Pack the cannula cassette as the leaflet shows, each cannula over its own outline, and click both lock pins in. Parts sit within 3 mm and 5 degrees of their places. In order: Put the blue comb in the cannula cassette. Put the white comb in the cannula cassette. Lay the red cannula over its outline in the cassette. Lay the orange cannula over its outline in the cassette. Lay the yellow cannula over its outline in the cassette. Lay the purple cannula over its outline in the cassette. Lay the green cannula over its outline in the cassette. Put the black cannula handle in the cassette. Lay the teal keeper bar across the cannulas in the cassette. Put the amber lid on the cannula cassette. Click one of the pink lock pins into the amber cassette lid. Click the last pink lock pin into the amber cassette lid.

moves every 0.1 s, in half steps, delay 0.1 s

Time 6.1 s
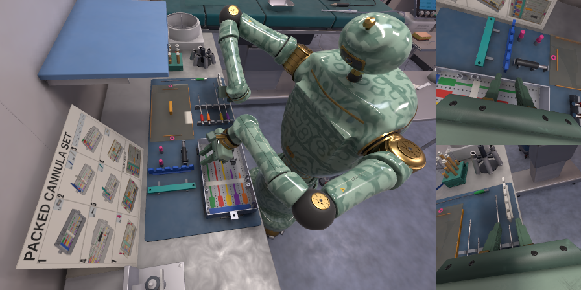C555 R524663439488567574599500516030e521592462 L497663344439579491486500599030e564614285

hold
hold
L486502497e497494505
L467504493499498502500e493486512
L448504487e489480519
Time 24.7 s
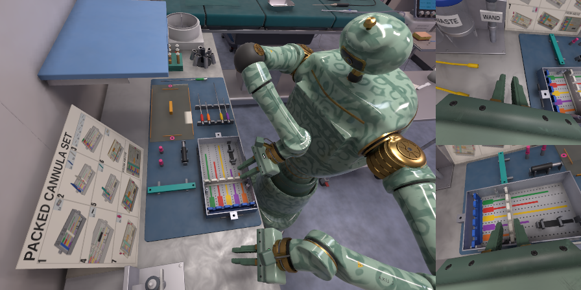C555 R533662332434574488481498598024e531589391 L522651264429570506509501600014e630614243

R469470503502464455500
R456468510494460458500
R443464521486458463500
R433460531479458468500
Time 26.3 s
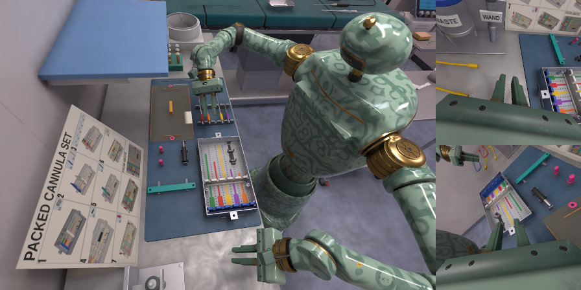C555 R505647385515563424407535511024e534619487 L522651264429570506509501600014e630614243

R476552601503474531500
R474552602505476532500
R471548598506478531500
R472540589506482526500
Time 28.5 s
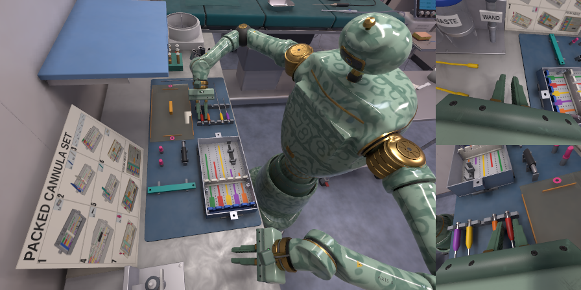C555 R498675404511570430401501486020e542623494 L521651264429570506509501600014e630615243

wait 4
R499498502
hold
hold
hold
R502498501500498500480
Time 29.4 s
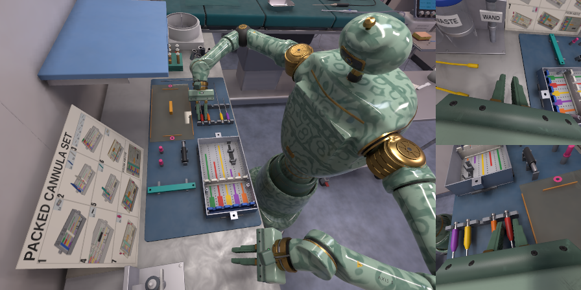C555 R498676404510570430401501486020e542623494 L522651264429570506509501600014e630615243

hold
hold
hold
R503490499
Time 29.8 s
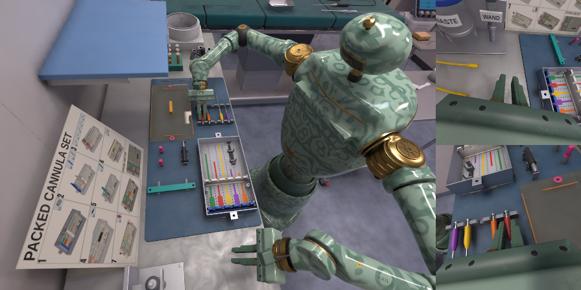C555 R498676404511570430401500485011e542623494 L522651264429570506509501600014e630615243

R503470499498500499500
R504448493
R506432481
R510440453
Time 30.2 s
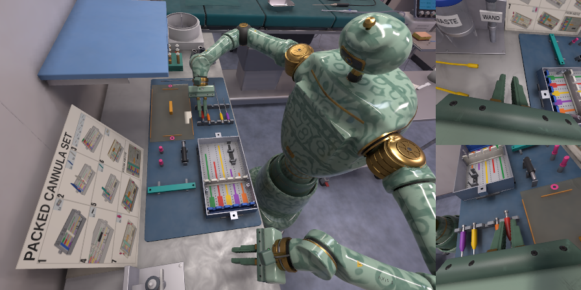C555 R499669403511570429401501485011e542622495 L522651264429570506509501600014e630615243

R516464420
R522488398
R523498392e448510444
R523502392
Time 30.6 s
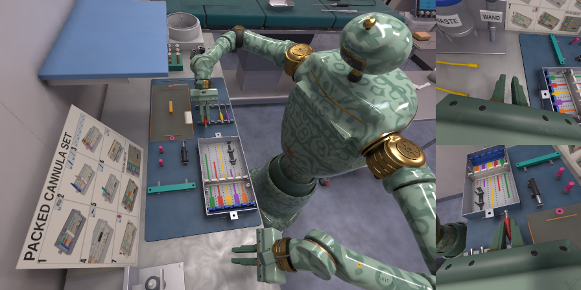C555 R502662386512570430401501485011e535623488 L522651264429570506509501600014e630615243

R524502394
R524502394
R524502394
R524504394
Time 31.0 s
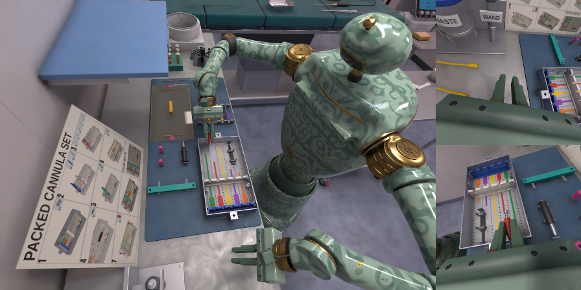C555 R507663364511570430401501485011e525625474 L522651264429570506509501600014e630615243

R522504393
R522502393
R524502394
R525504393e481500401
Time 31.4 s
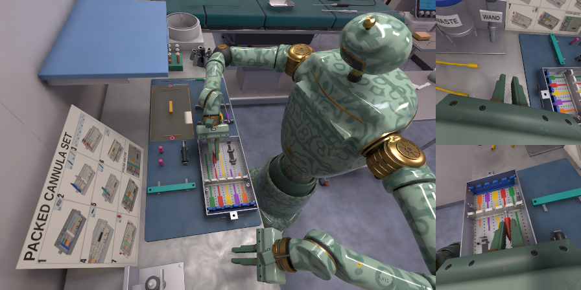C555 R512664342512570430401501485011e517627455 L522651264429570506509501600014e630615243

R522504393
R521504395
R522502402
R518502417
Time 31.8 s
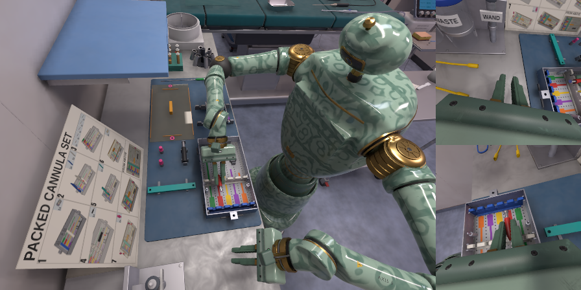C555 R517665319511570430401501485011e514627433 L522651264429570506509501600014e630615243

R513502439
R507502463
R503500486498500499500
hold
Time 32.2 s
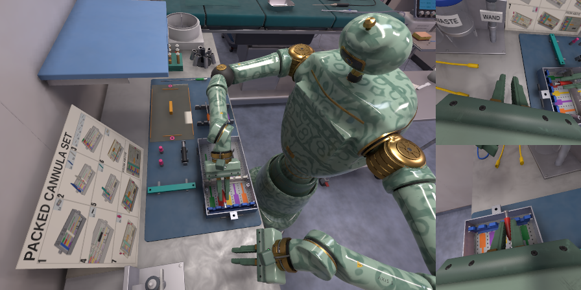C555 R519665308511570430401500485011e516628420 L522651264429570506509501600014e630615243

R499500502
hold
R498506504
R494516506501500503500
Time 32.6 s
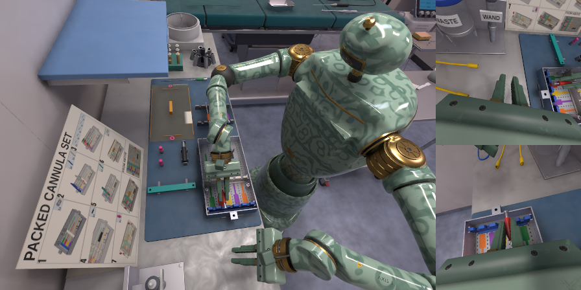C555 R519665308512570429401501485011e516628419 L522651264429570506509501600014e630615243

R494526506
R498532504
R501530503
R502524501
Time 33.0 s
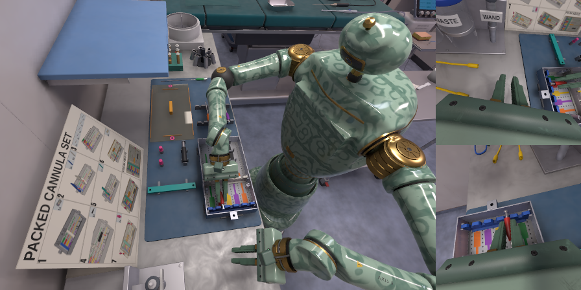C555 R518671309511570430401500485011e516631420 L522651264429570506509501600014e630615243

R500514500
R502506501
R502502501
hold
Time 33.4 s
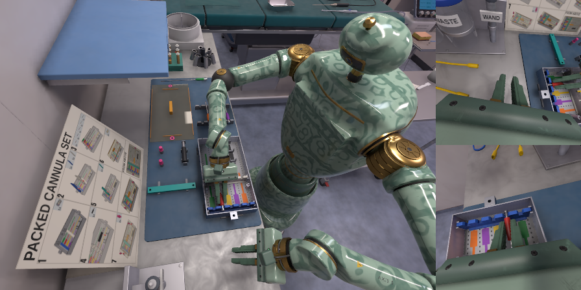C555 R518673309511570430401500485011e517632420 L522651264429570506509501600014e630615243

hold
R500500500498502499510
R500500500498502499509
hold
hold
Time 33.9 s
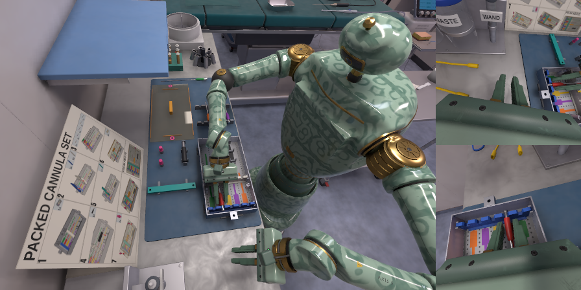C555 R518674309510570429401500485020e517633420 L522651264429570506509501600014e630615243

R501488503
R500468504
R498446517
R496430537
R492438564
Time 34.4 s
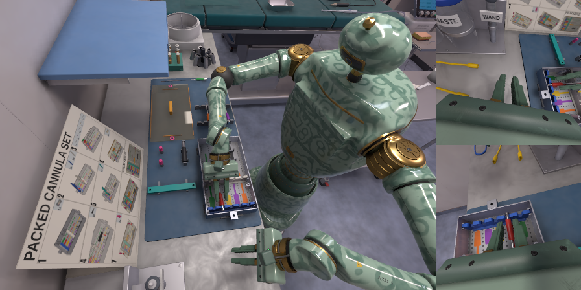C555 R518668310510570429401500486020e516630422 L522651264429570506509501600014e630615243

R489466587
R486490604
R486502609
R485504610
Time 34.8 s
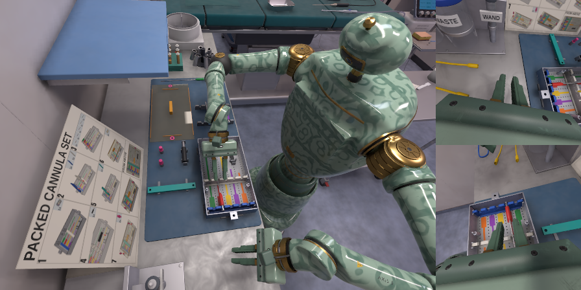C555 R516660327510570429401500486020e514625438 L522651264429570506509501600014e630615243

R486504609502498501500
R486506609
R488506610
R487508611
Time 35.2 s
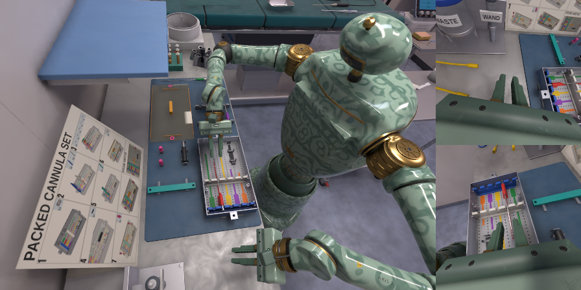C555 R512660349510570429401499485020e518625460 L522651264429570506509501600014e630615243

R487506611
R486506609
R486506609
R485506610
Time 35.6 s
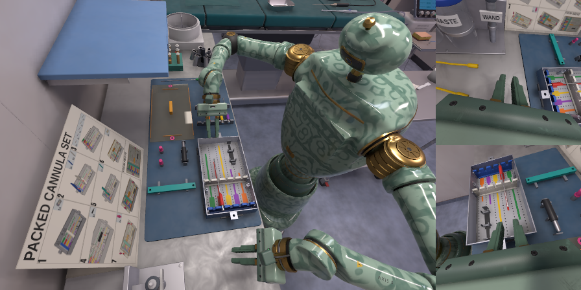C555 R510661369510570429401499485020e528624479 L522651264429570506509501600014e630615243

R487506611
R487506611
R487508611
R485506606
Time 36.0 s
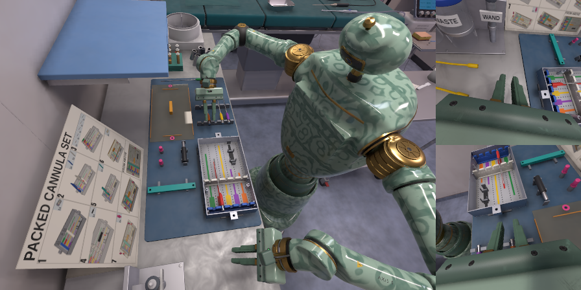C555 R506663395510570429401500485020e541621494 L522651264429570506509501600014e630615243

R485504601
R489504587
R492504564
R497502539
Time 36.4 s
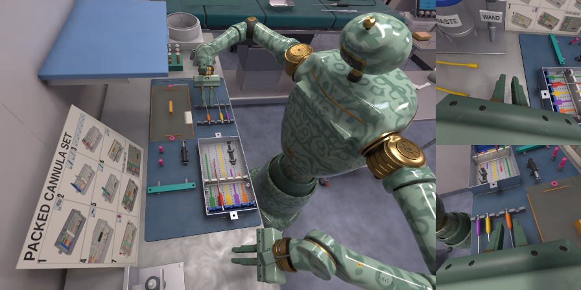C555 R503664415510570429401500485020e552617502 L522651264429570506509501600014e630615243

hold
R500500504
hold
hold
R504502484
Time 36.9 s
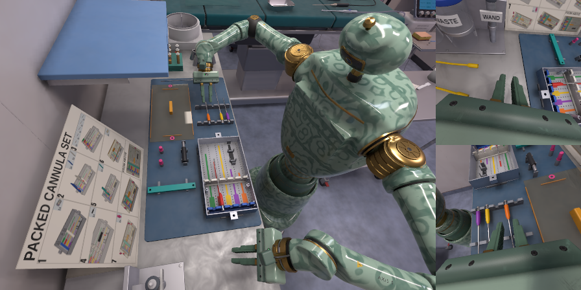C555 R503664420511570429401500485020e554616503 L522651264429570506509501600014e630615243

R508508465
R512518445
R514528437
R511538447e469512478
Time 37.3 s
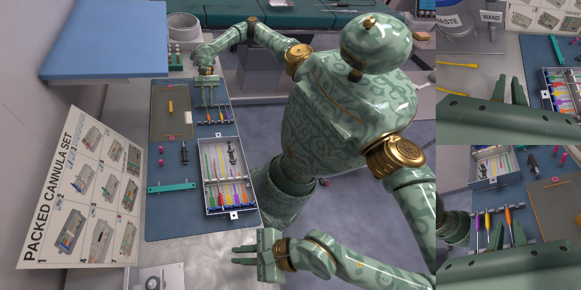C555 R504666414511570429401500485020e551618501 L522651264429570506509501600014e630615243

R507544467502500501500e476510482
R502536483
R504528493
R502514496
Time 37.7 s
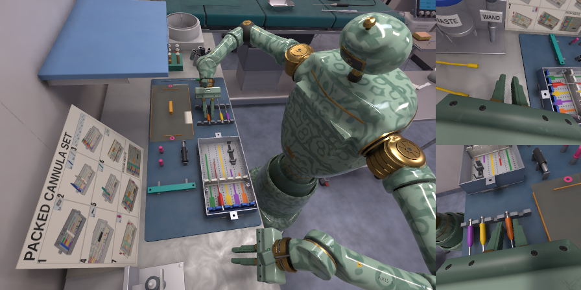C555 R506674406511571430401500485020e546621498 L522651264429570506509501600014e630615243

hold
hold
hold
R502498501500500500480
hold
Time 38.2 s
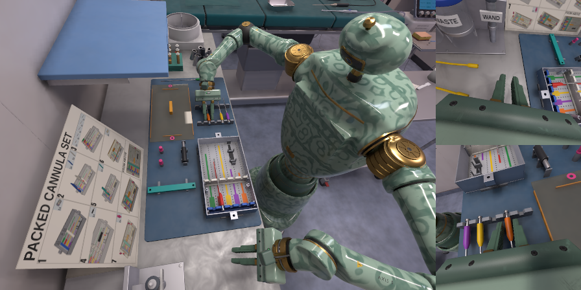C555 R506676405511571430401500485020e546621498 L522651264429570506509501600014e630615243

hold
hold
R502488501
R502470501499500497500
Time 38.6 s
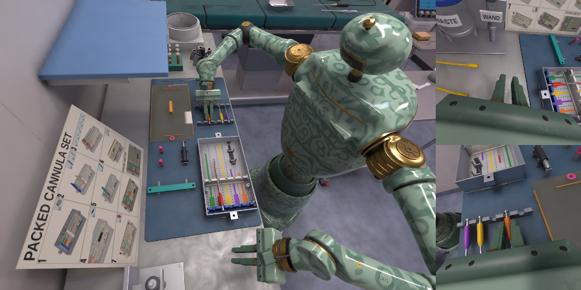C555 R506676405511571430401500485012e546621498 L522651264429570506509501600014e630615243

R504448493
R507432479
R517438452
R529464422
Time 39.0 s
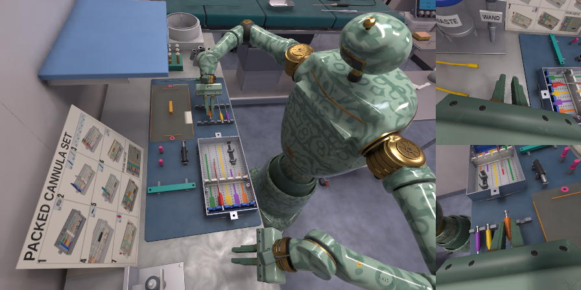C555 R507665402511571430401501485012e546619498 L522651264429570506509501600014e630615243

R537488404
R539498396
R540502394
R540502394497502501500e444514432
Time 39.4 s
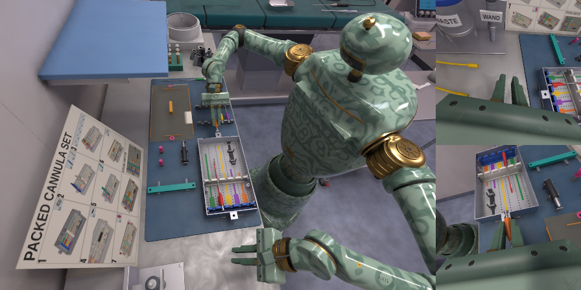C555 R514663382512571430401501485012e537622490 L522651264429570506509501600014e630615243

R541502397e446512425
R541502397e446512416
R540502394
R540502394
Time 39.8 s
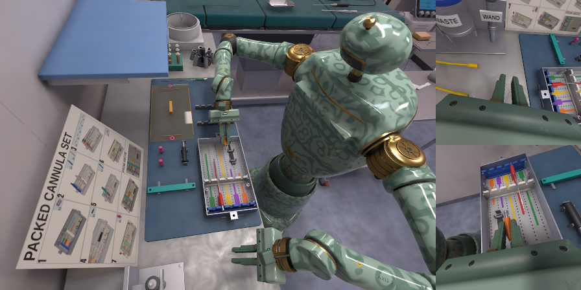C555 R522663363511570430401501485012e525625474 L522651264429570506509501600014e630615243

R541502397
R540504399
R538504398
R539504396
